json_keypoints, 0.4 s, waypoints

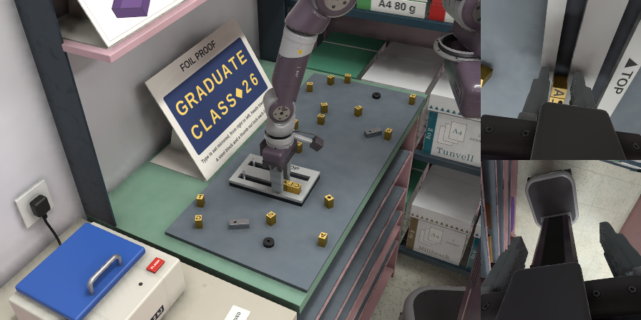R 236 -98 1153, 0 0 -100, 0 -100 0, 94. L -34 587 909, 0 0 -100, 93 -36 0, 29. Base. Camera -1059 507 1783, 78 13 -61, 12 -99 -7
{"right": {"points": [235.7, -97.5, 1272.8, 235.6, -40.7, 1152.7, 235.6, -154.7, 1153.0]}, "left": {"points": [-33.2, 586.7, 1028.6, -10.7, 578.3, 908.5, -56.4, 596.0, 908.7]}, "base": [0.0, 0.0, 0.000]}

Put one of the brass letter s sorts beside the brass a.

{"right": {"points": [235.7, -97.6, 1272.9, 235.5, -40.7, 1152.8, 235.5, -154.7, 1153.0]}, "left": {"points": [-33.7, 586.5, 1038.8, -10.7, 578.0, 918.7, -57.4, 596.1, 918.9]}}
